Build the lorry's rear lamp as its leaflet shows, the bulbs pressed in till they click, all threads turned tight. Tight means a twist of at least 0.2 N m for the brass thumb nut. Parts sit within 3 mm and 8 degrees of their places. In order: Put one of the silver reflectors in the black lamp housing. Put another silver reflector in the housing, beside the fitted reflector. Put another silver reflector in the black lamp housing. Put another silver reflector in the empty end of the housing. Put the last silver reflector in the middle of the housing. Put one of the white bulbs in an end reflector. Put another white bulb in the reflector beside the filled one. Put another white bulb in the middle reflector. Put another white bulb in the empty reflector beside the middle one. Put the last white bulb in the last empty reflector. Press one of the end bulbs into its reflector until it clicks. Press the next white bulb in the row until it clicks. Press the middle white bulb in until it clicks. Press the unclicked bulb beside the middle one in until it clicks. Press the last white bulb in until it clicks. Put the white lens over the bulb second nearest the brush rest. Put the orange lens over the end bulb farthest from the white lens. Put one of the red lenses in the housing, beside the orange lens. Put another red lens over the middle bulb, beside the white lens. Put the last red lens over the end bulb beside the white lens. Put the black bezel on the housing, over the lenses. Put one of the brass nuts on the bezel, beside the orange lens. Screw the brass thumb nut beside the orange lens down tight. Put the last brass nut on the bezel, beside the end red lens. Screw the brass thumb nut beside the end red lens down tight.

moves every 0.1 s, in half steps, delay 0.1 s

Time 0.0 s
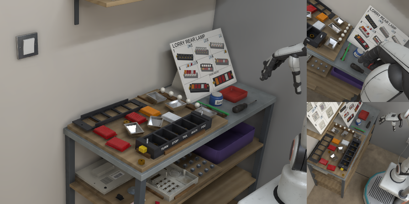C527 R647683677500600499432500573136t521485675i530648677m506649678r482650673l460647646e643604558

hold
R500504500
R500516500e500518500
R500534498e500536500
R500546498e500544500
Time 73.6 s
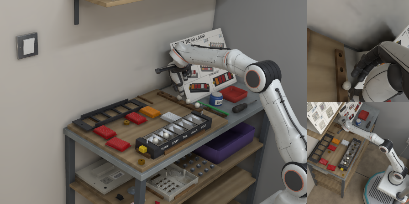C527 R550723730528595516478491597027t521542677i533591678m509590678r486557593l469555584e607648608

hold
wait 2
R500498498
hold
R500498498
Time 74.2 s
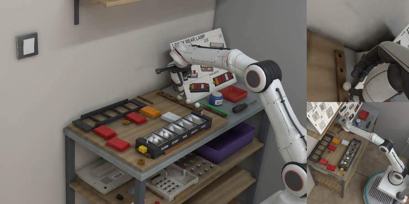C527 R550723730528595516478490597027t521542677i533591678m509590678r486557593l469555584e607648607

hold
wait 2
R502514498
R502530498
R502536498502502500500
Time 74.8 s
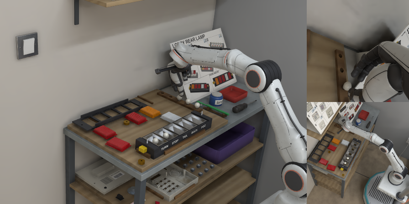C527 R550724730528595516478490597027t521542677i533591678m509590678r486557593l469555584e607648608

R502530498
R502516498
hold
hold
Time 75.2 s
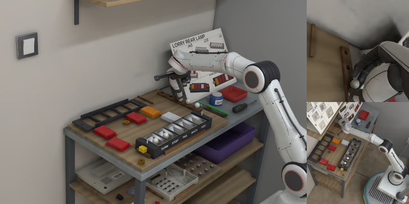C527 R550730730528595517479489597027t521542677i533591678m509590678r486557593l469555584e606649608

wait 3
Rt500506500i500494500m500494500
Rt500511500i500489500m500490500
Rt500504499i500498499m500498499r500500499l501500499
Rt501503499i500500499m499499499r499501497l501501497
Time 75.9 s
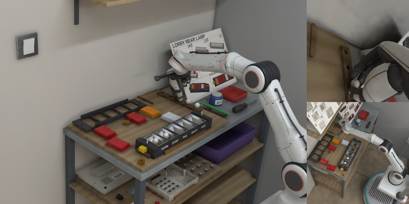C527 R550730730528595517479489597017t521547677i534585679m509585679r486557593l469555584e606649608

Rr500500496l501501496
Rt500504499i500497500m500496499r500500496
Rr500501497l500501497
Rr499501497
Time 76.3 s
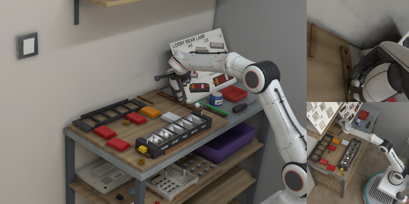C527 R550730730528595517479489597017t522548676i534585678m509586678r486557589l470556580e606649608

hold
R502492500
R502478500
R502468498
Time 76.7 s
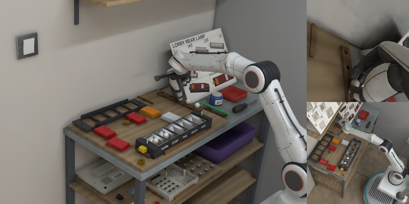C527 R550729730528595517479489597016t522547676i534584678m509585678r486558586l469557578e606648608

R502464496500498500500
R494464479500494500500
R485466449500488500500
R474472424500482500500
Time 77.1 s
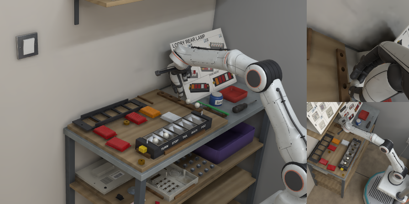C527 R549723729528595517477489597016t522547676i534584678m509585678r486558586l469557578e608646606

R469478411500478500500
R469482407498478500500
R469486407498478500500
R469486409498478500500
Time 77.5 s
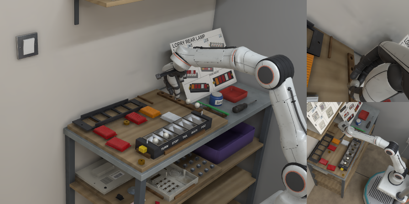C527 R543718711525594522462489592016t522547676i534584678m509585678r486558586l469557578e613637594

R471486414496480500500
R477486430496484500500
R483490445496488500500
R491494467498492500500
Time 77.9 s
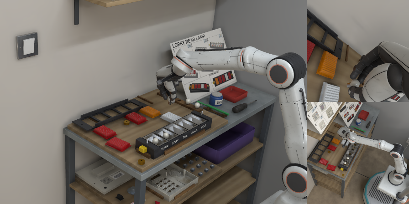C527 R536715693521594525449489585016t522547676i534584678m509585678r486558586l469557578e618632583

R499498486
hold
hold
R502498502498500500500
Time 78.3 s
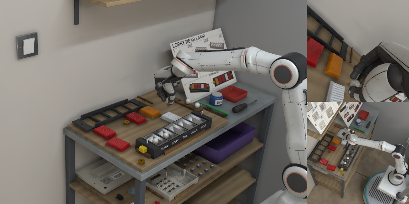C527 R534715689521594526446489583016t522547676i534584678m509585678r486558586l469557578e620631581

R502498500
hold
R505498485
R509498465500502500500
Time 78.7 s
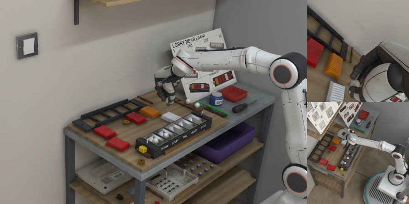C527 R534715689521595525446490583016t522547676i534584678m509585678r486558586l469557578e619631581

R512498442
R515500424500504500500
R518502416
R517502412500504500500t499504499m500498499
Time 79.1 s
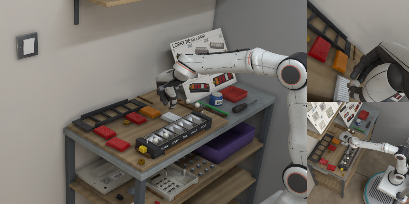C527 R536715678521595525447489584016t522547676i534584678m509585678r486558586l469557578e624628575

R517502412498504498500
R517502412498504498500
R516510420
R513524432496504498500
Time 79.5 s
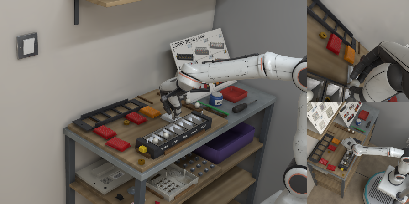C527 R540715659521594525449488585016t521547676i534584678m509586678r486558586l469557578e633626566

R510536455
R504542480
R502534496
R502520500
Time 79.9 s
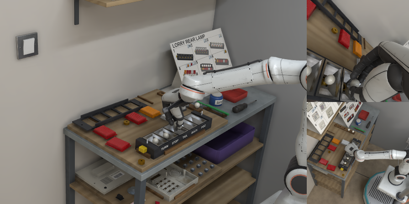C527 R542722648522595524451489586016t521547676i534584678m509586678r486558586l469557578e635625564

R502506500
R502502500
R500502500
R502502500
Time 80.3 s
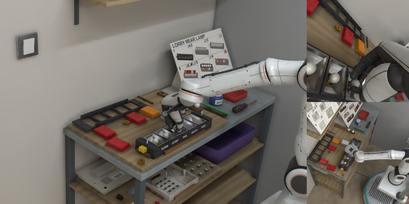C527 R542725648522595523451490587016t521547676i534584678m509586678r486558586l469557578e634625565

R502502500
R502502500
R502502500
hold
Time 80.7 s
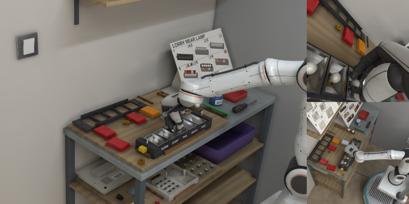C527 R542726648522595523451490587016t521547676i534584678m509585678r486558586l469557578e634625565

hold
hold
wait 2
R502500502
hold
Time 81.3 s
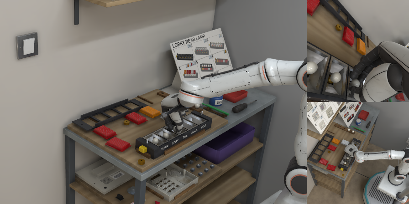C527 R542726648522595523451490587016t521547676i534584678m509585678r486558586l469557578e634625565

hold
hold
Rt500502500m500499500
Rt501500500i500499500m500499500
Rt500499500i500501500m500501500
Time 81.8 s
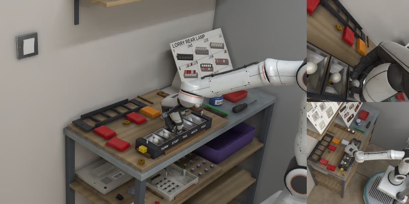C527 R542726648522595523451490587017t521547677i534584678m509586678r486558586l469557578e634625565

Rt500498500i500502500m500502500
Ri500503500m500503500
Ri500503500r500500501l500500501
Rr500500503l500500502
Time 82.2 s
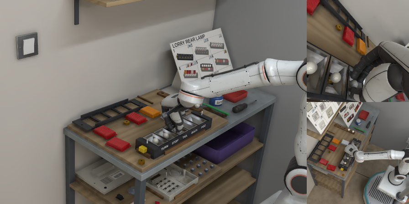C527 R542726648522595523451490587021t521545677i534586678m509588678r486558586l469557578e634625565

Rl500500502
Ri500501500r500500503l500500502
Rm500499500r500500503l500500502
Rr500500503l501500502
Rr500500503
Rr500499502l501499501
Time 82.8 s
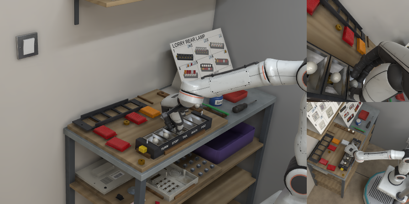C527 R542726648522595523451490587022t521545677i534588678m509588678r486558592l469557582e634625565

R504486502t500497500i500502500m500503500l500499501
R505464506
R511458529i500502500l501499501
R518476564500496500500
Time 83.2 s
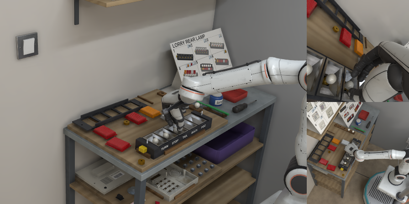C527 R543721651522595524451490586027t521542677i534590678m509591678r486557594l469556584e635625565

R525492592500494500500
R528498600500494500500
R528498604
R528498602502496502500
